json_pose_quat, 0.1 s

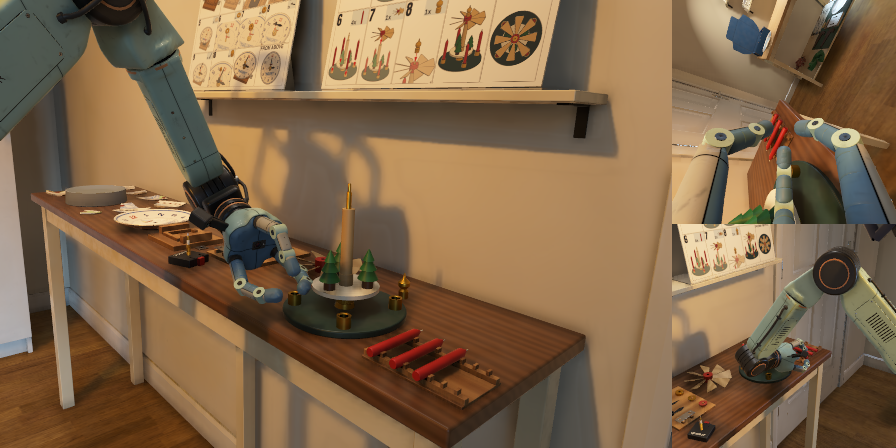R 385 -115 86, -15 -93 -33, 12 31 -94, 29, tips 0 -23 147, 20 11 146, -19 11 146. Base. Camera -22 -582 305, 71 67 -22, 69 -72 4
{"arm": {"position": [0.385, -0.115, 0.086], "rotation": [0.026, -0.091, -0.810, 0.579], "gripper": 0.029, "thumb": [0.000, -0.023, 0.147], "index": [0.020, 0.011, 0.146], "middle": [-0.019, 0.011, 0.146]}, "base": [0.000, 0.000, 0.000]}

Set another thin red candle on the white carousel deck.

{"arm": {"position": [0.376, -0.128, 0.087], "rotation": [0.016, -0.204, -0.806, 0.555], "thumb": [0.000, -0.022, 0.146], "middle": [-0.020, 0.011, 0.146]}}
